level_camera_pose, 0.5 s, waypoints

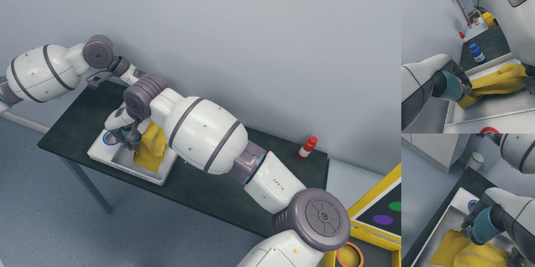R -181 715 422, 17 98 -6, -91 18 37, 0, tips 19 46 152, 31 61 154, 5 64 153. L -120 716 561, 17 98 -7, -97 18 14, 0, tips 24 -70 148, 30 -82 154, 5 -76 154. Base. Camera 777, 4 84 55, 100 -4 0
R455679356517598494409518537000t500500500i500500500m500500500 L470679390517598493403518514000t500500500i500500500m500500500 B500500500

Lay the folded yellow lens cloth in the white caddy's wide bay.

R451681357519598492409520537000t506531487i497477489m502492496 L466681392519598492403520514000t502483491i499515496m501508497
